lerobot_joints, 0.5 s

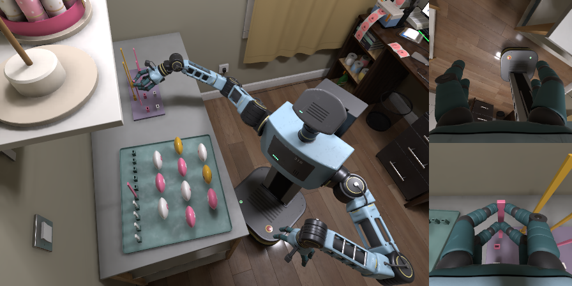R joints 134 129 -93 93 -102 59 -105, 318 -759 205, 80 -42 -43, -46 -89 0, 6, tips 19 -10 131, 19 12 131, -19 5 130, -19 -6 130. L joints 82 65 -59 131 -77 109 -23, 345 222 140, 0 0 -100, 0 -100 0, 112, tips 19 66 131, 19 -66 131, -19 -66 131, -19 66 131. Torso joints 550. Base. Camera 697 119 1157, -38 -35 -86, -72 70 3
{"right_j1.pos": 133.7, "right_j2.pos": 129.1, "right_j3.pos": -93.2, "right_j4.pos": 93.5, "right_j5.pos": -101.9, "right_j6.pos": 58.7, "right_j7.pos": -105.3, "right_grip.pos": 6, "right_thumb_x.pos": 18.8, "right_thumb_y.pos": -10.2, "right_thumb_z.pos": 130.7, "right_index_x.pos": 18.6, "right_index_y.pos": 12.4, "right_index_z.pos": 130.9, "right_middle_x.pos": -18.6, "right_middle_y.pos": 5.0, "right_middle_z.pos": 130.4, "right_ring_x.pos": -18.6, "right_ring_y.pos": -5.8, "right_ring_z.pos": 130.2, "left_j1.pos": 81.6, "left_j2.pos": 65.2, "left_j3.pos": -59.4, "left_j4.pos": 131.0, "left_j5.pos": -77.0, "left_j6.pos": 109.5, "left_j7.pos": -22.8, "left_grip.pos": 100, "left_thumb_x.pos": 18.6, "left_thumb_y.pos": 66.1, "left_thumb_z.pos": 131.0, "left_index_x.pos": 18.6, "left_index_y.pos": -66.1, "left_index_z.pos": 131.0, "left_middle_x.pos": -18.6, "left_middle_y.pos": -66.1, "left_middle_z.pos": 131.0, "left_ring_x.pos": -18.6, "left_ring_y.pos": 66.1, "left_ring_z.pos": 131.0, "t1.pos": 550.5, "forward.pos": 0.0, "left.pos": 0.0, "turn_left.pos": 0.0}

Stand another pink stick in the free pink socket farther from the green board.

{"right_j1.pos": 135.3, "right_j2.pos": 126.2, "right_j3.pos": -88.2, "right_j4.pos": 76.5, "right_j5.pos": -95.3, "right_j6.pos": 62.0, "right_j7.pos": -122.2, "right_grip.pos": 0, "right_thumb_x.pos": 18.8, "right_thumb_y.pos": 1.4, "right_thumb_z.pos": 126.0, "right_index_x.pos": 18.6, "right_index_y.pos": -5.6, "right_index_z.pos": 122.1, "right_middle_x.pos": -18.6, "right_middle_y.pos": -11.0, "right_middle_z.pos": 122.2, "right_ring_x.pos": -18.6, "right_ring_y.pos": 9.2, "right_ring_z.pos": 122.0, "left_j1.pos": 81.6, "left_j2.pos": 65.2, "left_j3.pos": -59.4, "left_j4.pos": 131.0, "left_j5.pos": -77.1, "left_j6.pos": 109.4, "left_j7.pos": -22.8, "left_grip.pos": 100, "left_thumb_x.pos": 18.6, "left_thumb_y.pos": 66.1, "left_thumb_z.pos": 131.0, "left_index_x.pos": 18.6, "left_index_y.pos": -66.1, "left_index_z.pos": 131.0, "left_middle_x.pos": -18.6, "left_middle_y.pos": -66.1, "left_middle_z.pos": 131.0, "left_ring_x.pos": -18.6, "left_ring_y.pos": 66.1, "left_ring_z.pos": 131.0, "t1.pos": 550.8, "forward.pos": 0.0, "left.pos": -0.1, "turn_left.pos": 0.0}
